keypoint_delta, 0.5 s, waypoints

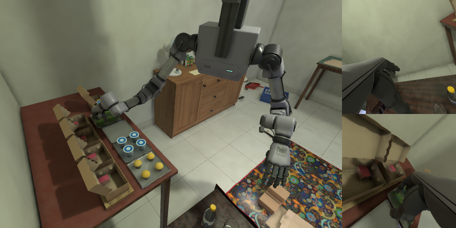R -392 674 833, 3 98 19, -90 -6 43, 24, tips 15 19 125, 23 74 125, 5 43 74, -11 40 66, -27 38 60. L 437 626 451, -8 98 -16, 42 18 89, 96, tips 15 12 123, 26 -105 124, 5 -106 125, -16 -106 122, -40 -102 103. Base. Camera 1583, 3 59 81, 100 -5 0

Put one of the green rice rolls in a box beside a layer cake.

R474524591461506459492498504t500500500i500500500m500500499r500500500l500500499 L500499499500500502500502501 B500500500
